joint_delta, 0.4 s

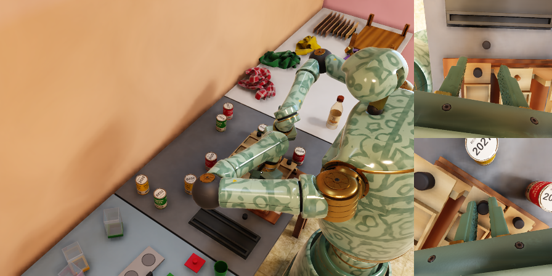R joints 97 27 -106 124 -149 109 110, 414 -117 94, 18 -18 -97, -71 -70 0, 17. L joints 94 31 -99 134 119 -125 47, 349 144 122, 5 24 -97, 98 -20 0, 46. Torso joints 216. Base. Camera 37 892 1142, 41 -59 -70, -81 -58 2

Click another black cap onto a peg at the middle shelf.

R500505504507502499502515 L504500500502504500502500 T499 B500500500
